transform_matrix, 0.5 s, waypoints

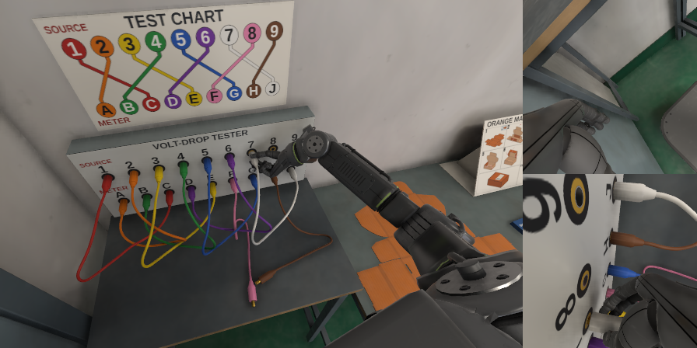R 603 -246 1081, 72 69 0, -8 9 -99, 10, tips 3 31 103, 20 54 106, 6 54 106, -8 36 47, -19 35 42. L 121 222 793, -34 6 -94, -94 4 34, 81, tips 13 10 103, 18 -89 104, 3 -90 105, -11 -90 102, -24 -88 86. Base. Head -26 47. Camera 117 -35 1575, 62 -30 -73, -43 -90 0
right matrix: 0.688 -0.084 0.720 0.603 -0.715 0.092 0.693 -0.246 -0.125 -0.992 0.003 1.081; gripper: 0.010; thumb: 0.003 0.031 0.103; index: 0.020 0.054 0.106; middle: 0.006 0.054 0.106; ring: -0.008 0.036 0.047; little: -0.019 0.035 0.042
left matrix: -0.059 -0.939 -0.337 0.121 -0.997 0.040 0.065 0.222 -0.047 0.340 -0.939 0.793; gripper: 0.081; thumb: 0.013 0.010 0.103; index: 0.018 -0.089 0.104; middle: 0.003 -0.090 0.105; ring: -0.011 -0.090 0.102; little: -0.024 -0.088 0.086
base: 0.000 0.000 0.000
head: -0.449 0.820

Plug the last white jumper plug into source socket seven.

right matrix: 0.687 -0.072 0.723 0.598 -0.717 0.094 0.691 -0.245 -0.118 -0.993 0.012 1.082; gripper: 0.000; thumb: 0.013 0.050 0.095; index: 0.018 0.040 0.102; middle: 0.005 0.040 0.100; little: -0.018 0.035 0.042
left matrix: -0.060 -0.938 -0.341 0.124 -0.997 0.040 0.066 0.222 -0.048 0.344 -0.938 0.793
